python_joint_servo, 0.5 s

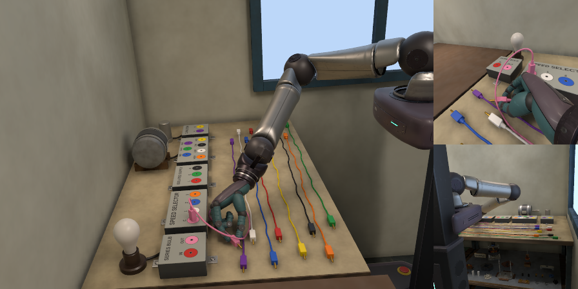R joints 41 101 65 94 47 -10 -93, 580 226 14, -9 69 -72, 98 20 7, 2, tips 16 35 124, 16 60 125, 7 43 73, -10 40 66, -21 39 59. Torso joints 716. Base. Camera 600 985 580, 0 -92 -40, -100 3 -8
arm.servo_j([0.710, 1.763, 1.140, 1.635, 0.820, -0.174, -1.627])
arm.gripper.move(0.002)
arm.move_thumb(0.016, 0.035, 0.124)
arm.move_index(0.016, 0.060, 0.125)
arm.move_middle(0.007, 0.043, 0.073)
arm.move_ring(-0.010, 0.040, 0.066)
arm.move_little(-0.021, 0.039, 0.059)
torso.move(0.716)
base.move(0.000, 0.000, 0.000)

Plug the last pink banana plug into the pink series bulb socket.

arm.servo_j([0.710, 1.746, 1.149, 1.654, 0.811, -0.196, -1.628])
arm.gripper.move(0.000)
arm.move_thumb(0.016, 0.049, 0.119)
arm.move_index(0.018, 0.047, 0.121)
arm.move_middle(0.007, 0.044, 0.068)
arm.move_ring(-0.010, 0.040, 0.061)
arm.move_little(-0.021, 0.039, 0.055)
